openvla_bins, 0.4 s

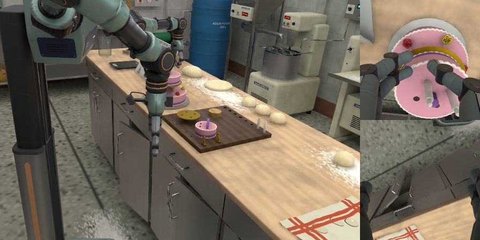R -72 53 985, -6 91 41, -7 -42 91, 126, tips 0 -75 146, 12 74 147, -12 74 147. L -20 -321 1974, -5 91 42, 56 37 -74, 18, tips 0 18 145, 12 -17 147, -12 -17 146. Base. Camera 727, 6 -91 -41

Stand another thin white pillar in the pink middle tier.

128 128 128 128 128 128 255 128 128 128 128 128 128 128 128 128 128 128 128 127 130 129 37 128 128 128 128 128 128 128 128 128 133 128 122
